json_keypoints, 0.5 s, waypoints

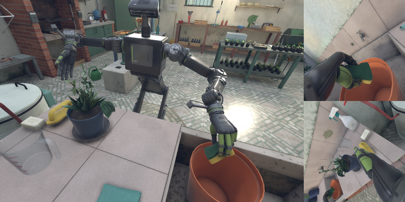R 475 -207 262, 33 93 -14, 68 -34 -65, 30, tips 55 104 75, 27 144 97, 4 153 102, -18 145 97, -40 123 85. L 601 534 76, 47 22 -85, -80 -30 -52, 40, tips 15 -14 125, 24 -68 126, 6 -70 127, -10 -40 65, -21 -39 58. Camera 1006 386 526, -78 -25 -57, -33 94 4
{"right": {"points": [435.4, -319.3, 278.5, 458.2, -198.9, 277.8, 492.0, -215.8, 245.2], "thumb": [55.2, 103.6, 74.6], "index": [26.9, 143.6, 96.8], "middle": [4.3, 153.5, 102.2], "ring": [-17.6, 145.0, 97.0], "little": [-39.8, 122.5, 84.8]}, "left": {"points": [544.9, 507.4, 178.4, 577.5, 525.5, 60.5, 625.3, 543.2, 91.5], "thumb": [15.0, -14.4, 124.9], "index": [24.5, -68.1, 125.9], "middle": [6.0, -70.1, 126.7], "ring": [-9.9, -40.5, 65.0], "little": [-21.3, -39.0, 58.4]}}

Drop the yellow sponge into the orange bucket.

{"right": {"points": [435.4, -319.3, 278.3, 458.2, -198.9, 277.8, 492.0, -215.8, 245.2], "thumb": [55.3, 104.4, 73.9], "index": [26.8, 143.6, 96.9], "middle": [4.4, 152.9, 102.0], "ring": [-17.6, 145.0, 97.1], "little": [-39.8, 123.0, 85.5]}, "left": {"points": [554.0, 535.2, 121.5, 595.7, 565.5, 10.9, 630.0, 577.7, 36.1], "thumb": [15.4, -23.5, 124.5], "index": [24.0, -64.5, 125.2], "middle": [5.8, -65.8, 125.6], "ring": [-9.9, -40.5, 64.4], "little": [-21.1, -39.1, 58.4]}}
